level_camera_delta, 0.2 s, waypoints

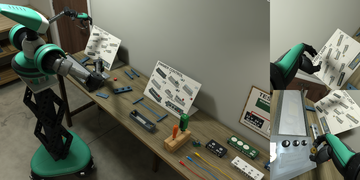R -292 1276 1795, 1 100 -1, -9 1 100, 38, tips 15 20 125, 23 73 125, 6 73 125, -10 41 66, -22 39 60. L -406 983 2158, 25 94 25, -88 32 -34, 40, tips 15 -19 124, 23 -74 125, 6 -74 126, -10 -40 66, -22 -39 60. Base. Camera 2232, 1 62 78, 100 -2 0

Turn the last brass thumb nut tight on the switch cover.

R502499500501458501500t500501500i500500500m500500500r500500500l500500500 L500501500500500500499t500500500i500500500m500500500r500500500l501500500 B500500500
